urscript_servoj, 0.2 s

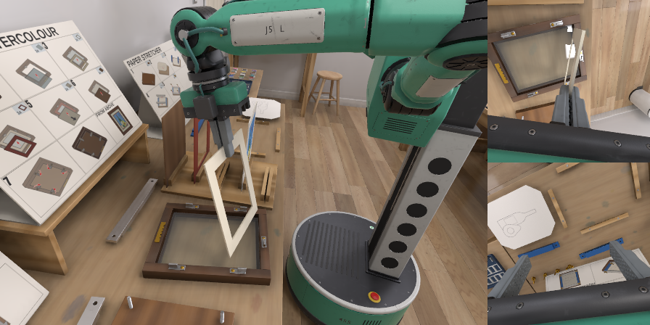R joints 114 14 -91 83 -68 98 -110, 579 8 1109, 0 0 -100, 0 100 0, 110. L joints -6 119 -3 93 118 -96 89, 425 616 1037, -27 2 -96, -96 5 27, 2. Torso joints 545. Base. Camera 253 1063 1316, 24 -81 -54, -94 -33 7
servoj([1.9860, 0.2512, -1.5873, 1.4435, -1.1827, 1.7046, -1.9258]) # right
rq_move(0) # right
servoj([-0.1022, 2.0741, -0.0465, 1.6250, 2.0522, -1.6730, 1.5464]) # left
rq_move(250) # left
set_torso([0.545])
set_base([0.000, 0.000, 0.0000])

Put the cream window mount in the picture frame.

servoj([-0.1034, 2.0720, -0.0440, 1.6242, 2.0517, -1.6672, 1.5514]) # left
rq_move(254) # left
set_base([0.000, 0.000, -0.0004])
